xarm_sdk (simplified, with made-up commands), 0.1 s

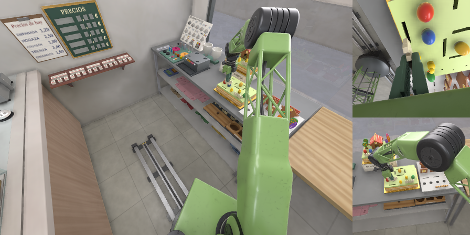R 969 275 114, -9 -19 -98, 90 -45 0, 6. Camera 6 230 760, 54 29 -79, 47 -88 0
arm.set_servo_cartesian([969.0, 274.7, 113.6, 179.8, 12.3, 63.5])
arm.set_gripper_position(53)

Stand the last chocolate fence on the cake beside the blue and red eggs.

arm.set_servo_cartesian([972.6, 286.8, 87.6, 179.7, 12.1, 63.5])
arm.set_gripper_position(52)
